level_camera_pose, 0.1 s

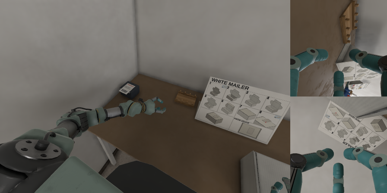R 470 509 95, 48 21 85, -87 3 49, 20, tips 0 -18 146, 16 9 146, -16 9 147. L 106 642 564, 78 44 44, 1 -72 70, 39, tips 0 28 147, 24 -14 146, -24 -14 147. Base. Head 30 44. Camera 732, 0 70 72, 100 0 0
R617627274548521585413503549020t500500500i500500500m500500500 L527661391578544544501428570039t500500500i500500500m500500500 B500500500 E500500

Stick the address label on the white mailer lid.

R618627274548520585413503549020 L514663399571541557497420560040 E499500
